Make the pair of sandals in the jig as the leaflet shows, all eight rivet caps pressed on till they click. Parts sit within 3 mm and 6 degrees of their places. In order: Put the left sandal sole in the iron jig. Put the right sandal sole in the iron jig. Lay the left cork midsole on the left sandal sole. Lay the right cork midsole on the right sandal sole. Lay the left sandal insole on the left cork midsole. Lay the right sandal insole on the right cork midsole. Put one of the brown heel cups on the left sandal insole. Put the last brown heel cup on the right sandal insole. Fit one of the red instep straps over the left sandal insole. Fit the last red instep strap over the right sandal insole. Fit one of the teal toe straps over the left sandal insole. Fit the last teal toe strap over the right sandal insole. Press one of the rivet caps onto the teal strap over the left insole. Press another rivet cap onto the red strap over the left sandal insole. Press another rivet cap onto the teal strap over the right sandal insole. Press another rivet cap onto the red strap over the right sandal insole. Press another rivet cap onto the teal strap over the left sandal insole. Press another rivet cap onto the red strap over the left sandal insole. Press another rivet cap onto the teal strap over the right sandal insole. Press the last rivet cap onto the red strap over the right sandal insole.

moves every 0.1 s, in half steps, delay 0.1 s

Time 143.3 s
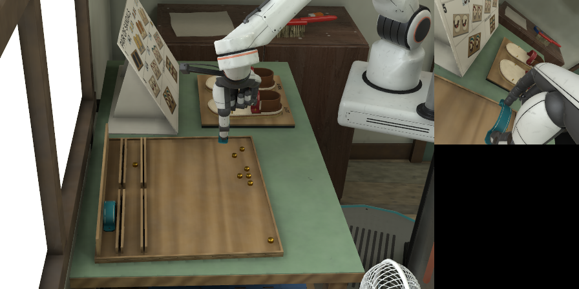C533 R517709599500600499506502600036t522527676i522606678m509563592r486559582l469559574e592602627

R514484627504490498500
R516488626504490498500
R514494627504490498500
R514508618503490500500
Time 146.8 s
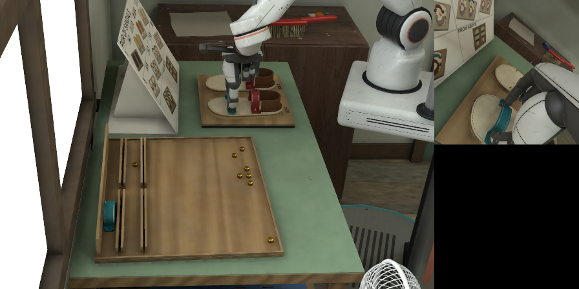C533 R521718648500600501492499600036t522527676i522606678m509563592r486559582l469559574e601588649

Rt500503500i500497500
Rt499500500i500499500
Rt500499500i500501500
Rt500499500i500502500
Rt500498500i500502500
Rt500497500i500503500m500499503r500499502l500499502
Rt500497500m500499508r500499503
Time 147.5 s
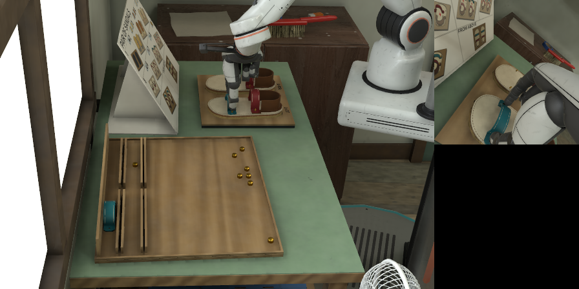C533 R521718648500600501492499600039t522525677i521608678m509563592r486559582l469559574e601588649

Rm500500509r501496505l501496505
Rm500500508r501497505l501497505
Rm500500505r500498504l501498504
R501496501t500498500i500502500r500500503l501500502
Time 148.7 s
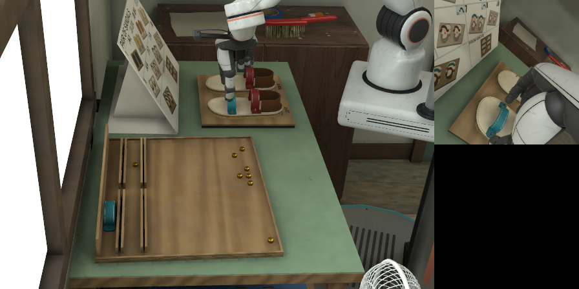C533 R516705639505600498485502599047t522519677i521614678m509562605r486557593l470555585e602588648

R447490422477444469500
R453494430472440474500
R454496432471438478500
R456498433474438481500
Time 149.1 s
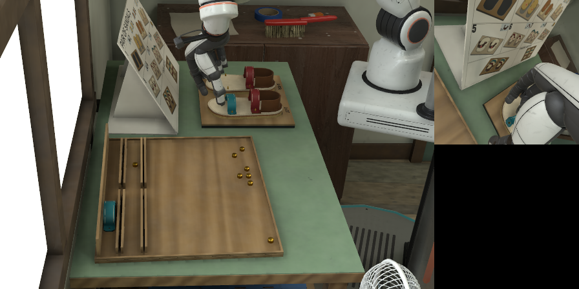C533 R506702621530595491451524584048t522519677i521614678m509562605r486557594l470555585e593594644

R459500433476438485500
R460498432476436491500
R462498430474436495500
R462496430474436498500
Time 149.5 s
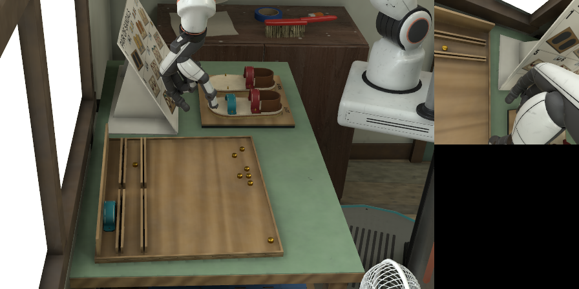C533 R497702604548588496421545542048t522519677i521614678m509562605r486557594l470555585e583603640

R463496432477436501500
R463496432479434505500
R466496429479434508500
R467496430479436510500
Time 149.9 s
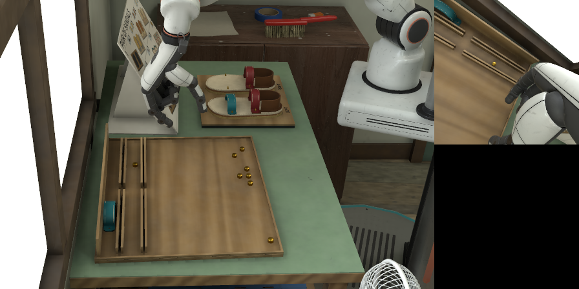C533 R488701590547588508413548492048t522519677i521614678m509562605r486557594l470555585e577611636

R469496431479436516500
R469496431481436520500
R469494431482436522500
R470494433485438524500
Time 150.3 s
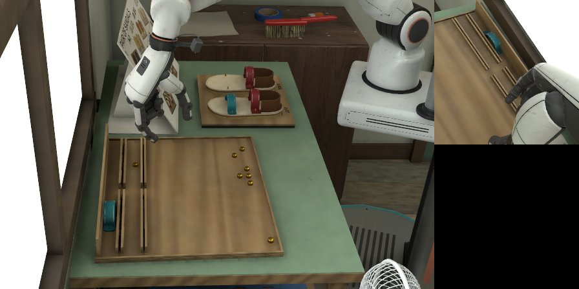C533 R481701577534593517421538451048t522519677i521614678m509562605r486557594l470555585e574616634

R473496436484440529500
R474496434485440533500
R473496436487442534500
R472496434488442538500
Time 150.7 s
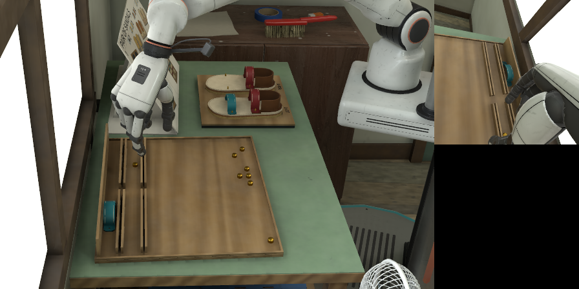C533 R473700562506598519448519417048t522519677i521614678m509562605r486557594l470555585e572620631

R474500437488444541500
R471502431491446544500
R464506424491450547500
R463514423492458540500
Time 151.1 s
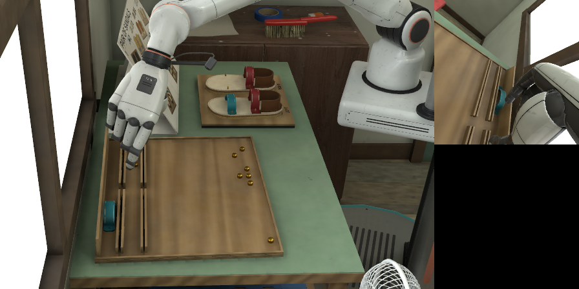C533 R465700547472596509484504401048t522519677i521614678m509562605r486557594l470555585e572623628

R466520432495472528500
R466522437496482521500
R475530451496488516500
R485542469
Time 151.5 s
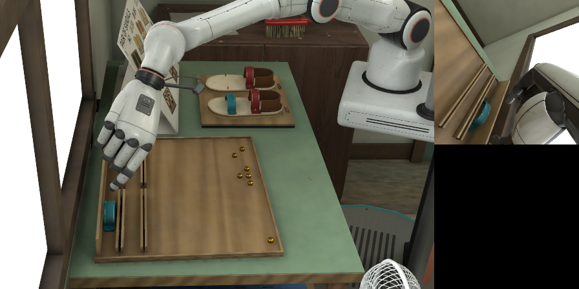C533 R456703531450587498507501400048t522519677i521614678m509562605r486557594l470555585e568639622

R493536487496498504500
hold
hold
R503496500
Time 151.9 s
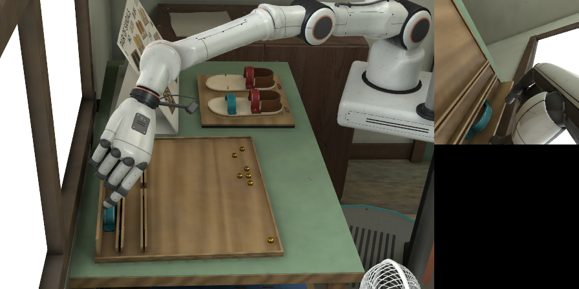C533 R454710527448585495510500401048t522519677i521614678m509562605r486557594l470555585e566649619

hold
hold
hold
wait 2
R504498504
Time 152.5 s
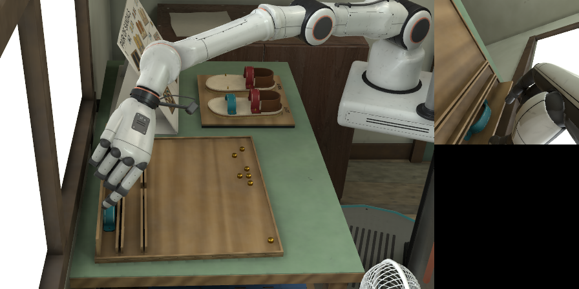C533 R453710526447585494510500401048t522519677i521614678m509562605r486557594l470555585e566649619

hold
R504496504
hold
hold
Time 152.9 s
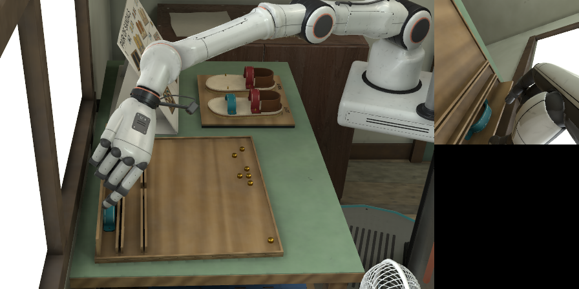C533 R454710527447585494510500401048t522519677i521614678m509562605r486557594l470555585e566647620

R504520501501500501500
R504542501500500503500
R506552500
R503544503
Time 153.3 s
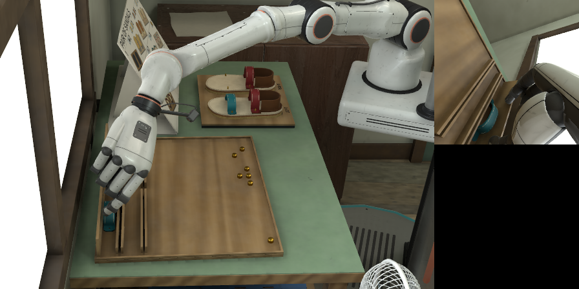C533 R454717526447584495510500400048t522519677i521614678m509562605r486557594l470555585e566648619

R503536503
R503524503
R504510501
hold
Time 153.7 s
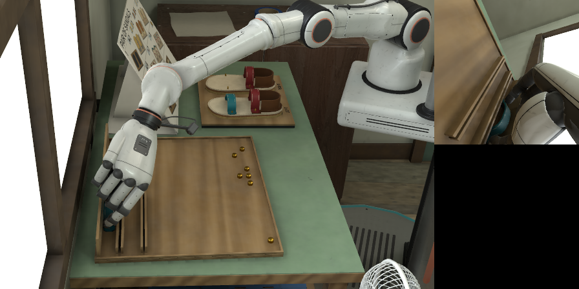C533 R454723527446584495510500401048t522519677i521614678m509562605r486557594l470555585e566651619

hold
Rt500503500i500497500
Rt500509500i500492500
Rt500502500i500499500
Rt500506499i500495499m500500497r500500498l500500498
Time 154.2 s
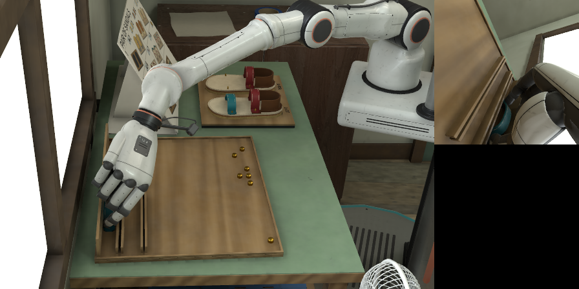C533 R454723526446584495510500401040t522524677i521609678m509562605r486557594l470555585e566651619

Rt500503500i500495500m499500500r499500500l500500499
Rt500504500i500495500l500500501
Rt500500501i500499500r500500501l500500501
R503498503t500504499i500496499m500500498r500501498l501500498
Rt500505499i500495499m501500495r500500496l501501496
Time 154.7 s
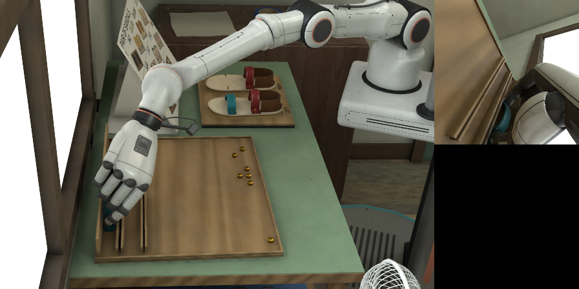C533 R454723526446584494510500401037t522526677i521607678m508561605r486557593l469555585e566651619

Rt500507499i500493499r500500496
Rm500500495r500500496l501501496
Rm500500496r500500496
Rm500500496r500501496l500501497
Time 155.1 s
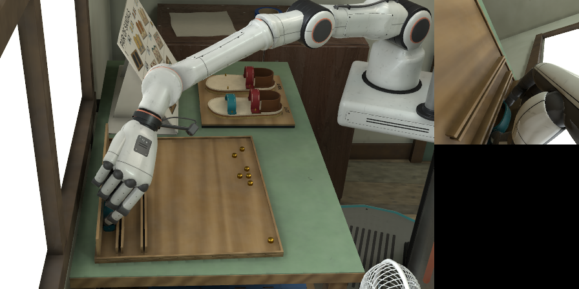C533 R454723526446584495510500401035t521527676i521606678m509562599r486557589l470557580e566651619

R503494503m500500496r500501496l500501497
R504476504
R507456507m500501497r500501497l500501497
R519446524500504497500
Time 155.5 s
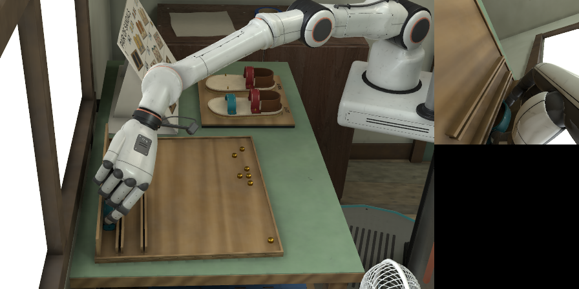C533 R454722527446584495510500401035t521527676i521606678m509562594r486558584l470558576e566649619

R532450544501506496500
R541454564503508489500m500501499r499502499
R554460582505516477500
R560470596506526467500
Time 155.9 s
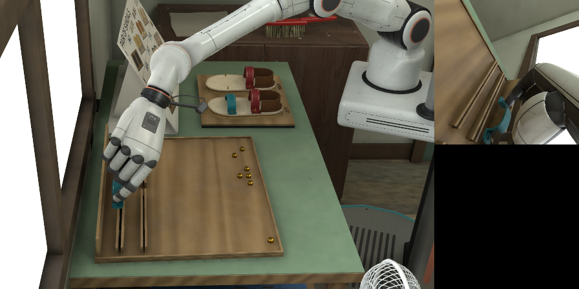C533 R459712535449586497506500400036t521527676i521606678m509563592r486559582l469559574e570630624

R562478598510538457500
R557484593514546453500
R550488589517550453500
R549488588519554454500
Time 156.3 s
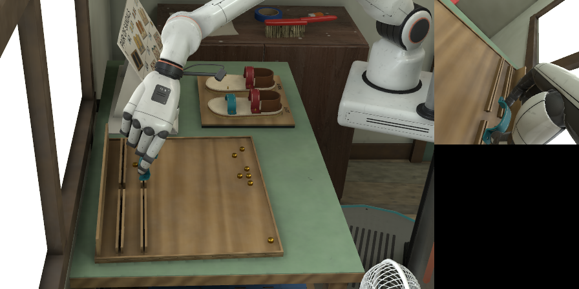C533 R475707558480597513477508403036t521527676i521606678m509563592r485560582l469559574e577613633

R547490584519556457500
R546492582520558461500
R544492584523558464500
R543492585525558468500
